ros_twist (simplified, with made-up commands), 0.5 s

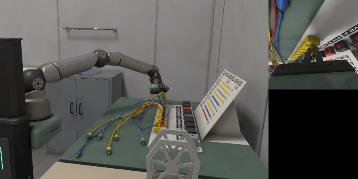R 448 -574 57, -52 -39 -76, 59 -81 1, 14. Base. Camera -896 -620 413, 97 16 -21, 17 -98 3

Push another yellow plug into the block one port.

twist: {linear: {x: 0.000, y: -0.001, z: 0.000}, angular: {x: 0.00, y: 0.00, z: 0.00}}
gripper: {position: 0.000}
cmd_vel: {linear: {x: 0.000, y: 0.000}, angular: {z: 0.000}}
